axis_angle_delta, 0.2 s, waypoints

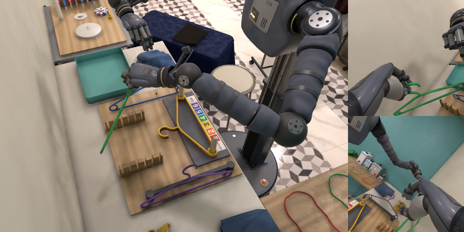R 526 -105 457, -10 55 -83, -14 82 56, 24, tips 14 27 124, 24 66 125, 7 67 125, -10 40 66, -21 39 60. L 627 67 462, 32 -45 -84, -75 42 -51, 3, tips 15 -38 124, 24 -56 126, 6 -57 125, -10 -42 56, -22 -42 51. Base. Camera 752 750 1111, -23 -59 -77, -93 37 0

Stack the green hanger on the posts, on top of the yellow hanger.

right position: 0.0 0.0 0.0; gripper: 2.3; thumb: 0.0 0.0 0.0; index: 0.0 0.0 0.0; middle: 0.0 -0.1 0.0; ring: 0.0 0.0 -0.1; little: 0.0 0.0 0.0
left position: -2.5 0.3 1.1; rotation: -0.41 -0.46 -0.79 9.5; gripper: 0.0; thumb: 0.1 -1.5 -0.5; index: -0.2 0.8 -0.3; middle: -0.1 0.6 -0.2; ring: 0.0 0.1 0.0; little: 0.1 0.1 0.0
base: 0.0 0.0 0.0
